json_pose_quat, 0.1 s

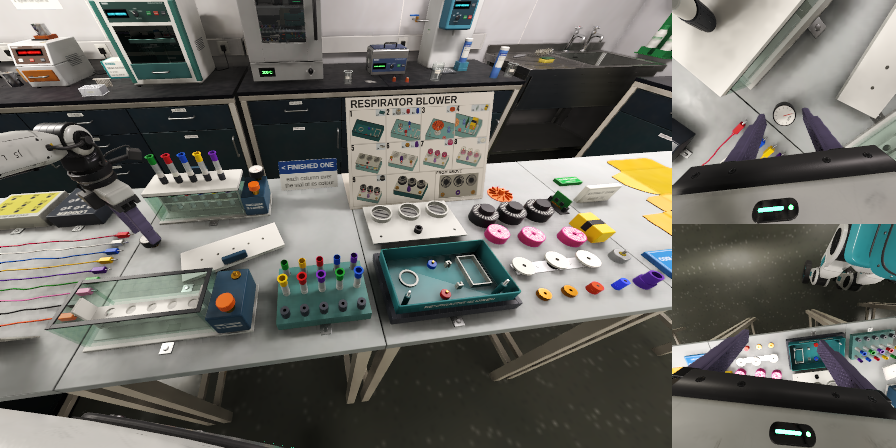R 320 -380 367, 0 0 -100, 0 100 0, 128. L 488 582 49, 0 0 -100, -35 -94 0, 68. Base. Head 9 46. Camera 150 13 516, 69 11 -71, 16 -99 0
{"right": {"position": [0.320, -0.380, 0.367], "rotation": [0.000, 0.000, 1.000, 0.001], "gripper": 0.128}, "left": {"position": [0.488, 0.582, 0.049], "rotation": [0.001, 0.984, -0.176, -0.002], "gripper": 0.068}, "base": [0.000, 0.000, 0.000], "head": [0.158, 0.796]}

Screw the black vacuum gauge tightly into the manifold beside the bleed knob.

{"left": {"position": [0.488, 0.582, 0.033], "rotation": [0.002, 0.987, -0.163, -0.002]}, "head": [0.159, 0.796]}
